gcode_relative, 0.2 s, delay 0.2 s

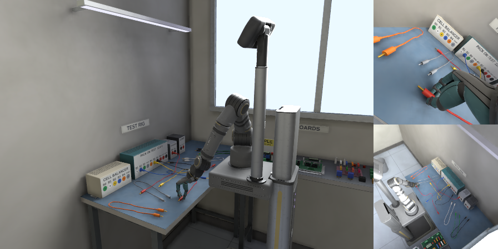R 267 292 12, -2 11 -99, 100 -9 -3, 6, tips 12 29 105, 17 48 106, 3 46 105. Base. Camera -320 1211 625, 50 -84 -22, -86 -51 -2

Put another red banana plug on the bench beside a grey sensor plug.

G91 G1 X0.0 Y0.0 Z0.0 A0.0 B0.0 C0.0 S15.6
M100 (thumb) -1.7 -17.2 4.1
M100 (index) 0.9 13.1 3.0
M100 (middle) 0.0 10.2 1.9
